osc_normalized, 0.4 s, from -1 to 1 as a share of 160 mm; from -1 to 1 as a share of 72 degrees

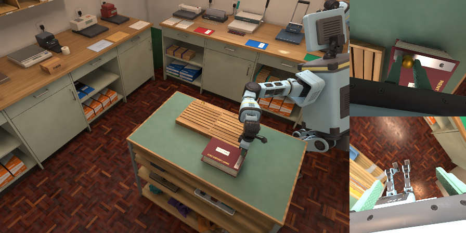R 382 -202 434, 0 0 -100, 0 -100 0, 110. L -69 770 102, 0 -1 -100, -53 85 0, 24. Base. Camera -629 1488 1166, 65 -32 -69, -44 -90 0

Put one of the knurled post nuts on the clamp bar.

[0.000, 0.000, 0.000, 0.000, 0.000, 0.000, -1.00, 0.000, 0.001, -0.056, 0.000, 0.000, 0.000, 0.71, 0.000, 0.000, 0.000]
